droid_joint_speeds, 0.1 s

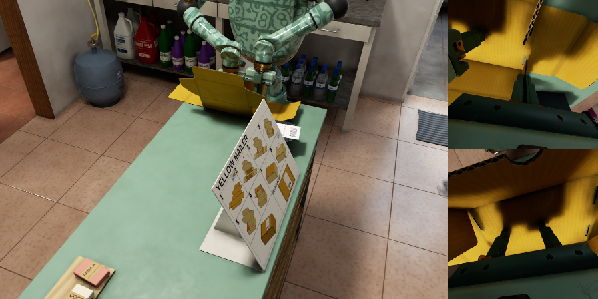R joints 89 9 -106 77 105 -83 95, 508 -15 16, 8 0 -100, 0 100 0, 60. L joints 109 21 -125 92 101 -62 90, 552 119 72, 29 0 -96, 1 100 0, 3. Torso joints 345. Base. Camera 1843 490 950, -71 -28 -65, -37 93 1

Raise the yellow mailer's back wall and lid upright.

[-0.01, 0.00, 0.00, -0.02, 0.00, 0.00, -0.02, 0.45, -0.08, 0.02, -0.04, 0.11, -0.19, 0.05, 0.16, 0.97, 0.000, 0.000, 0.000, 0.00]
